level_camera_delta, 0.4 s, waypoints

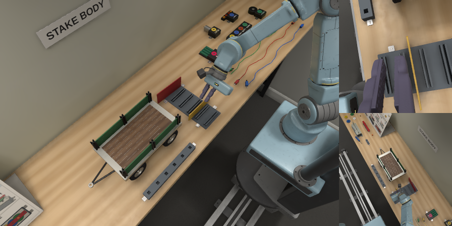R 113 748 521, -48 72 -50, -72 1 70, 12. Base. Camera 1740, -2 86 51, 100 2 0

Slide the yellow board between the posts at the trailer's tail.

R495586527499499500500
